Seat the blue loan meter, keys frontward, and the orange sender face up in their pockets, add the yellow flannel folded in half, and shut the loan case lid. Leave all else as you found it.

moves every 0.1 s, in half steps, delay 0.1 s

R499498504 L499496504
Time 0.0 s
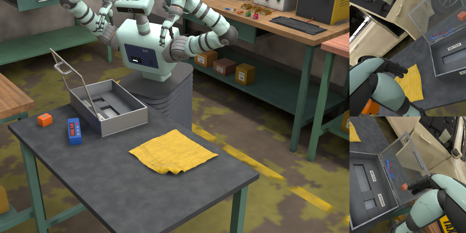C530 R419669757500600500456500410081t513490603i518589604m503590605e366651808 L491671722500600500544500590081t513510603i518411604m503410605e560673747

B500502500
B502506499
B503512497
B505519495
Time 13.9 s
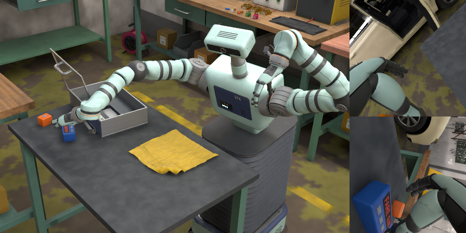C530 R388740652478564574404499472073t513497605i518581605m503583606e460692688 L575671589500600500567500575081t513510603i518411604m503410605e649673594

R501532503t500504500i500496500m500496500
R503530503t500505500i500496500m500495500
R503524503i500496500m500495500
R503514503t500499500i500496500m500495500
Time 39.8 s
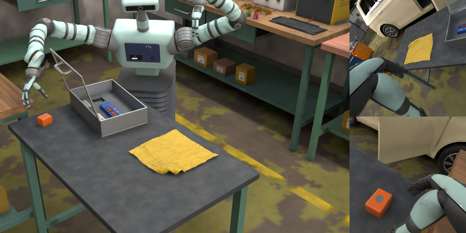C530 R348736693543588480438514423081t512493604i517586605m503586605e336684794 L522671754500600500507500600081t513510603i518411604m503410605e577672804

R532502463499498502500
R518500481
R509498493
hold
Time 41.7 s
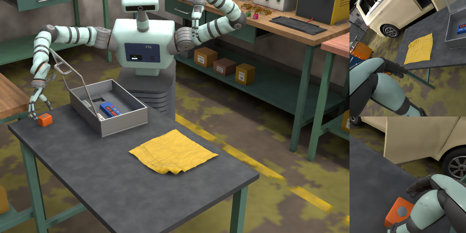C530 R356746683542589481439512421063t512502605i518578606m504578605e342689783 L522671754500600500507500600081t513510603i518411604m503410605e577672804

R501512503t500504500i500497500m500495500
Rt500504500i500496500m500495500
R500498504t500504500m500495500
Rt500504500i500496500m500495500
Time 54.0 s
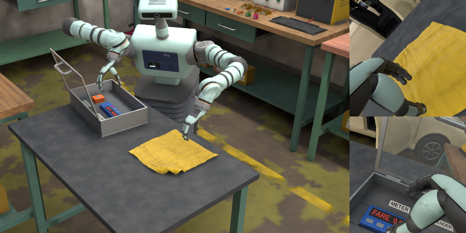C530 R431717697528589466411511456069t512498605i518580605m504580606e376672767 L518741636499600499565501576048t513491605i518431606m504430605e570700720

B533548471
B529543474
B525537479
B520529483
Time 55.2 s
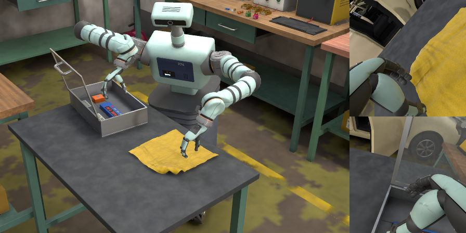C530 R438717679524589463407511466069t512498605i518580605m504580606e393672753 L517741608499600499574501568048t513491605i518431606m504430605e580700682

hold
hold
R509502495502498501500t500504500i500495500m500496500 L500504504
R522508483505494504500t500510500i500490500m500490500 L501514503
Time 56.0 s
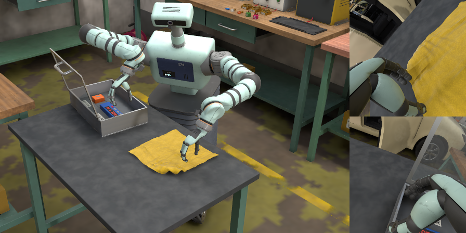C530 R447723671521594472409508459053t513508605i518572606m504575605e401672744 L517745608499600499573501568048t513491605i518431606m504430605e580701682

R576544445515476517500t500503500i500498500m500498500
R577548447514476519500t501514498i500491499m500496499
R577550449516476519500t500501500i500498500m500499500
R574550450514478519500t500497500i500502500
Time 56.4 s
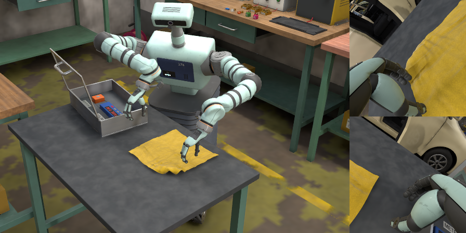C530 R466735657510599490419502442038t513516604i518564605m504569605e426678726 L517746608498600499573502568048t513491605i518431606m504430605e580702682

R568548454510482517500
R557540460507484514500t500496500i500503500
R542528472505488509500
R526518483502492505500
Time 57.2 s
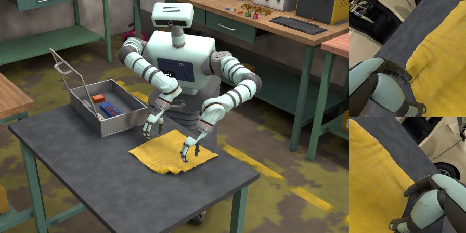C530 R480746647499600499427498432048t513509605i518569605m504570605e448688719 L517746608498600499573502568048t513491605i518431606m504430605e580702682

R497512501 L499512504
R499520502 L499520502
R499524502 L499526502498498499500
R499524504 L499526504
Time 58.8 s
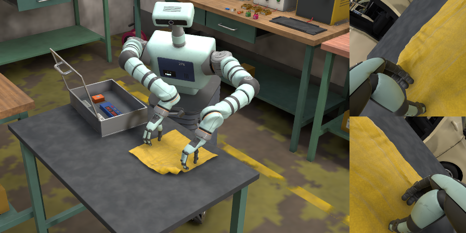C530 R479755646500600499427499432040t513506605i518558605m504559605e447694718 L516754607499600499572502569039t512492605i518442605m504440605e577707681

R488504493499500502500t502535493i499487496m500496498 L490502494t503466492i499515495m500507497
R490502494t502531492i499487496m500493498 L490502494t503471492m500508498
R490502494t502522493i500490497m500492499 L490498494t502482494i500510497m500508499
R491500496t501512496i500492498m500492499 L493496495t500491498m500506500
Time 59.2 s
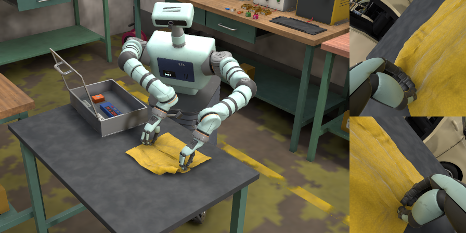C530 R477756644499600499427499432003t514535600i517547602m504553602e447694717 L513755605499600498572502569000t515461598i517454601m504448602e575707680

R494496500t501508497i500493498 Lt499496500i500505499m500504500
Rt500506499i500494499 Lt499500501i499504500m500502501
Rt500503500i500496500m500499501 Lt499503502i499503500
Rt500500501i500498500 Lt499505502i500502500
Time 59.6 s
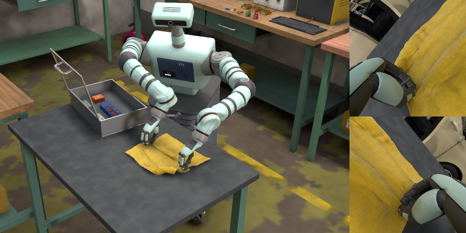C530 R476755643499600499427498432001t514534601i518547604m504549603e447694717 L513755604499600498572502569000t515463600i517454604m504452603e574707680

Rt499498501i500499500m500500501 Lt499506503i500501500m500500501
Rt499498501m500500501 Lt499506503
Rt499502500i499496499m500498500 Lt499501501i500503499m500501500
R499498504 Lt499498500i500505499m500502500
R500496504t500504499 L500496504
Ri500496499m500498500 L500494504t499497499i500504499
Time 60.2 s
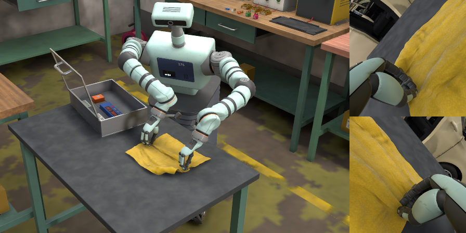C530 R476755643499600499427498432002t513533602i517546604m504548604e447694717 L513755604499600498572502569000t515464602i517456604m504453604e575707680

R499496504t500505499 Li500504499m500502499
L499496502
R499492502i500495499 L499492504
R499488502t500506498m500497499 L499488504t500496499m500501500
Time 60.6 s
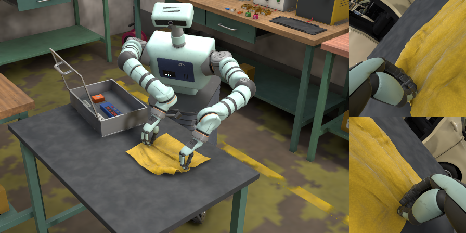C530 R476754643499600499427498431001t513533603i518546604m504547604e447694718 L513754604499600498572502569000t514464602i518456604m504455603e575707680

R499480502 L499480504
R499474502i499495498 L496474505
R501474503 L497474507i499505498m500501500
R501478503i499494498 L497476507
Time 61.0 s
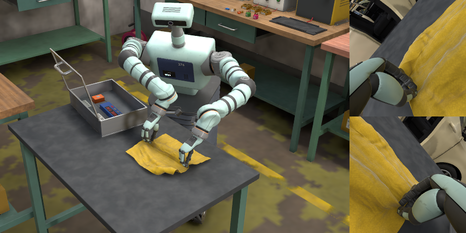C530 R477750643499600499427498432000t513533603i517545605m504546604e448691718 L513750605499600498572502569000t514464602i518456604m504455604e575705680

R499486502 L498484506
Rm500498500 L499492504
R499496504t501507498 Lt500495498
hold
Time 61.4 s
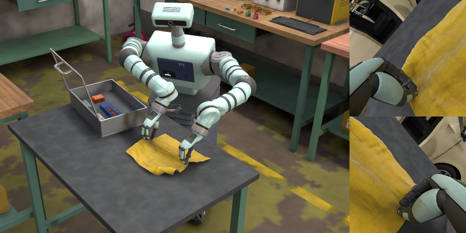C530 R477749643499600499427498432000t513533603i517545605m504546604e448691718 L513748605499600498572502569000t514464602i517456604m504456604e575704680

Rm500498499
Rt501508498
Ri500493498
Rm500498499
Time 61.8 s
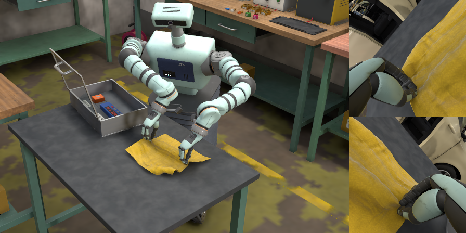C530 R477748643499600499427498432000t513533603i517545605m504545604e448691718 L513748605499600498572502569000t513464602i517456604m504456604e575704680

Rt501508497m500497499
Rt501509497i500492497
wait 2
Rm500497499
hold
R499492504 L499492504
R499484504 L499484504501500498500
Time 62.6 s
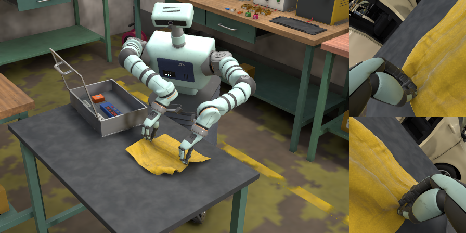C530 R477748643499600499427498432000t513533604i519544605m504544604e448691718 L513748605499600498572502569000t513464602i517456604m504456604e575704680

R493472508501500498500e491498501 L493472508501502498500
R484458513 L484458513
R475444520 L473442519e481472499
R465430529499502502500 L461430527500502500500e476464501
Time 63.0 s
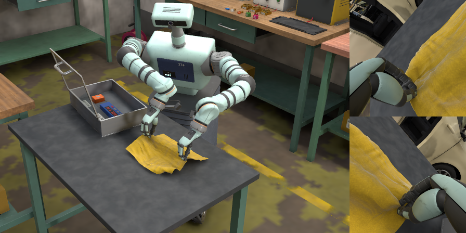C530 R475743644499600499427499432000t513533604i519544605m503544604e445688719 L511743606500600499573501568000t513464602i517457604m504456604e574702680

R456424534 L454424533499502502500e476466501
R453422537499502502500 L449422536499502504500
R450424538499502504500 L447422535499502504500
R448422539499504504500 L446420537497504503500
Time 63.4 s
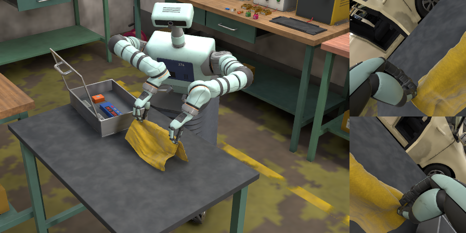C530 R466727650498600498426497432000t513533604i519544605m503544604e435676725 L502728612498600498574503567000t513464602i517457604m504456604e570693681

R449422540499504504500 L446422537497504503500
R449420540497502503500 L446422537497502503500
R447426541499502504500 L443428540497502503500
R445436545499504504500 L442434541499502504500
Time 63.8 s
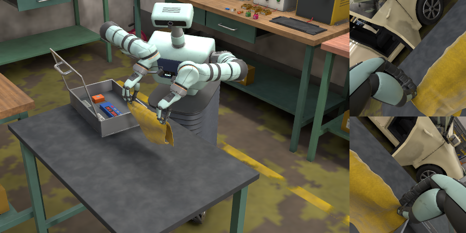C530 R455711658496600495425494434000t513533604i519544605m503544604e426664734 L490711619496600496575506566000t513464602i517456604m504456604e564685682

R441450550 L440448547499502504500
R437464554499502502500 L434464556e459474510
R432478561499502502500e437496550 L430480560497502501500e461476510
R430490567499502502500 L428490566
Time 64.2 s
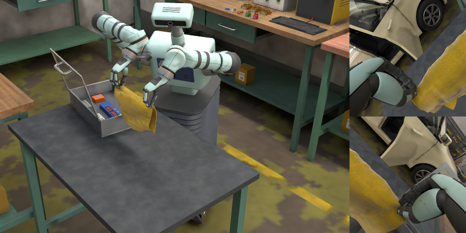C530 R442700669494600494424491435000t513533604i519544605m503544604e415657746 L476700629494600495576508565000t513464602i517456604m504456604e556678684

R431498569499502504500 L427496568499502504500
R432496572498504506500 L429494569498504506500
R439496577497506507500 L433496570494506509500
R448494580494508510500 L436496573491508511500
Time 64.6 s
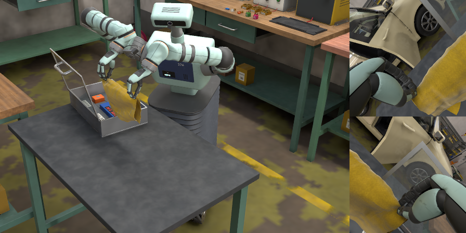C530 R424699686490599492423487437000t513533604i519544605m503544604e398658765 L457698645491599492577512562000t513464602i517456604m504456604e548674687

R456494577493510512500 L444496568491508511500
R465496570493510512500e468516547 L452496560493510512500e483492506
R474496554494508510500e474518533 L463496548494508510500e487494506
R483496536497506507500 L477496532494506509500
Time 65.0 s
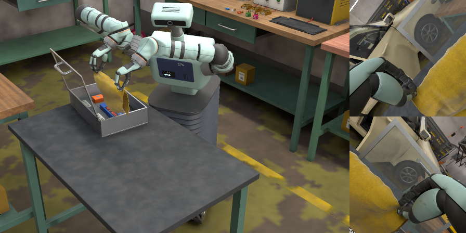C530 R415698702482597486421477443000t513533604i519544605m503544604e390660778 L445698659482597487580522556000t513464602i517456604m504456604e544672689

R492498520499504504500 L491498518
L500498506
R504496501
hold
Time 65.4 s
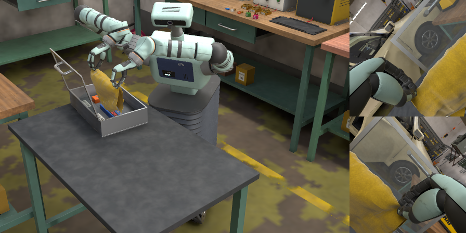C530 R413698705479597485420474445000t513533604i519544605m503544604e389661780 L442698662479597485580525554000t513464602i517456604m504456604e544672689

hold
hold
L504496501
R504496501 L506496500
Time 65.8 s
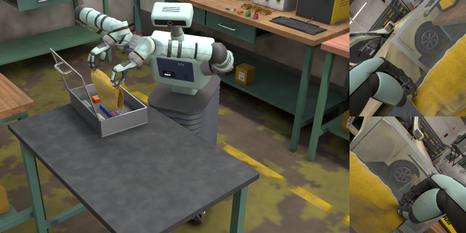C530 R413698705479597485420474445000t513533604i519544605m503544604e389661780 L442698662479597486580525554000t513464602i517456604m504456604e544672689

hold
R504496501
R504496501
hold
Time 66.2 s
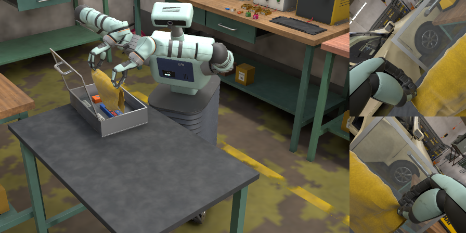C530 R413698705479597485420475445000t513533604i519544605m503544604e389661780 L443698662479597486580525554000t513464602i517456604m504456604e544672689

hold
hold
R503494503 L503496503
R503484503499500502500e503490497 L502484505e496502499
R504468506e506472502 L504466506497500501500e496496500
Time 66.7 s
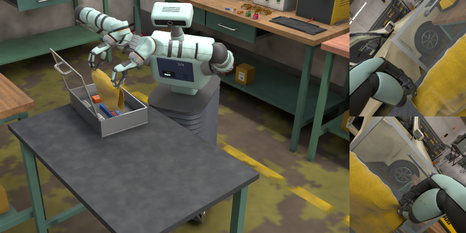C530 R413697705479597485420474445000t513533604i519544605m503544604e390660780 L442697662479597486580525554000t513464602i517456604m504456604e544672689

R505454509e509456506 L506454507e494486504
R506446507e510450506 L506446507e491480507
R503446503498500499500e509452504 L503448503e490478509
R500452500e509452504 L502454501e489476511
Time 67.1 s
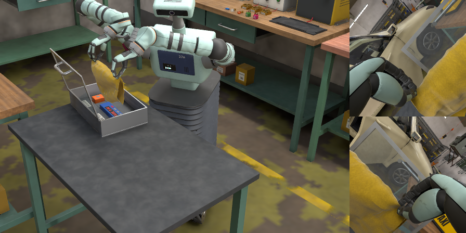C530 R414687707479596485420474446000t513533604i519544605m503544604e391652782 L443687664479596484580526554000t513464602i517456604m504456604e544668690

R500458500e509452504 L500458500e491474511
R502462501e508454501 L503462499e493476512
R502458501e510452502 L503460499e491474511
R502456501e510452502 L502458501e490474513
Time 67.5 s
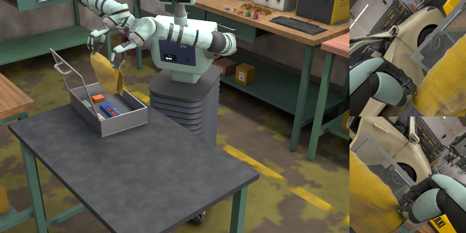C530 R413678706479596484420474446000t513533604i519544605m503544604e393641784 L443677663479597485580526554000t513464602i517456604m504456604e542661693

R502460501e509454499 L502460501e490476513
R503458499e509454499 L503460499e490476513
R501460498502500501500e510454497 L503464499e488480513
R501468498e510456497 L503470499e489484511
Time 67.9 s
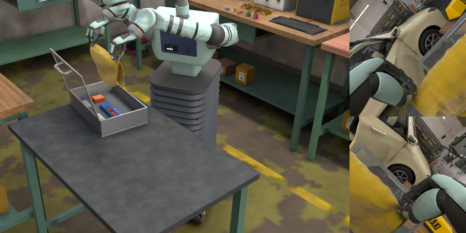C530 R413668706479597485420474446000t513533604i519544605m503544604e396627785 L443668663479597485580526554000t513464602i517456604m504456604e540653697

R501480498e506470496 L501482498e488494508
R501494498 L501494498e488508502
L503500499
L503498499500500500500
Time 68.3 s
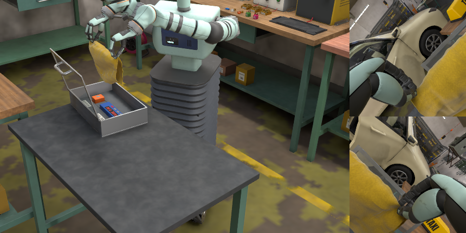C530 R413667705479597485420474445000t513533604i519544605m503544604e396623785 L443666662479597485580526554000t513464602i517456604m504456604e539653697

hold
R505492504500500500500 L504492506500500500500
L504492506
B499499500
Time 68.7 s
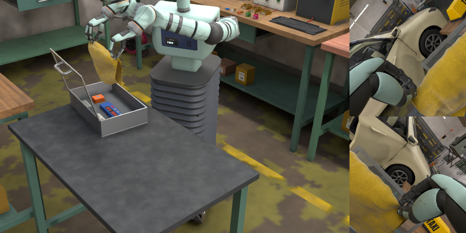C530 R413666705479597485420474445000t513533604i519544605m503544604e397623785 L442666662479597485580526554000t513464602i517456604m504456604e539653697

B494490500
B487477500
B481466500
B478461499
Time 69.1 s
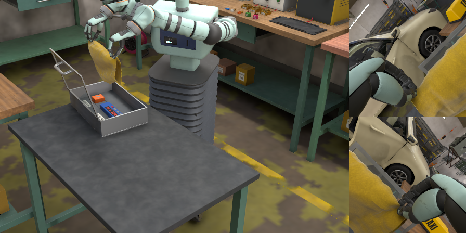C530 R408666711478597486420474445000t513533604i519544605m503544604e390623793 L437666668478597486580526554000t513464602i517456604m504456604e532653705

B479463499
B484473500
B493487500
hold
